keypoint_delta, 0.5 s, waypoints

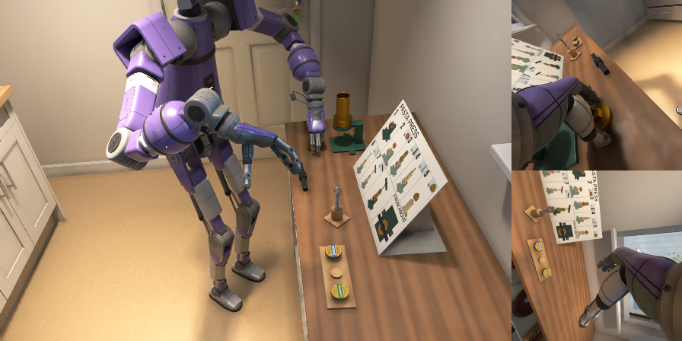R -24 643 805, 25 72 -65, 94 0 35, 96, tips 15 -12 123, 21 106 124, 4 106 125, -13 107 122. L 134 997 1427, 0 100 0, -3 0 100, 71, tips 15 -3 125, 24 -89 126, 7 -89 126, -10 -40 66. Base. Camera 1014, -6 61 79, 100 9 0

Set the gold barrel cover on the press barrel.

R500500500t500500500 L500500500501500492500500508t500496500i500502500m500506500r500500499
